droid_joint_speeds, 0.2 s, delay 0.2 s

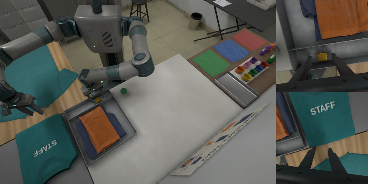R joints 91 49 -77 91 -89 104 -144, 644 -343 969, 0 0 -100, 13 -99 0, 46. L joints 101 9 -109 111 -86 70 -49, 480 -43 836, 0 0 -100, 53 -85 0, 74. Torso joints 624. Base. Camera 965 236 1715, -52 2 -85, 2 100 1

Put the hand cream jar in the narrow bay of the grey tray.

[0.00, 0.00, 0.00, 0.00, 0.00, 0.00, 0.00, 0.64, 0.16, 0.33, 0.09, 0.36, 0.11, 0.09, 0.01, 0.42, 0.000, 0.000, 0.000, 0.00]
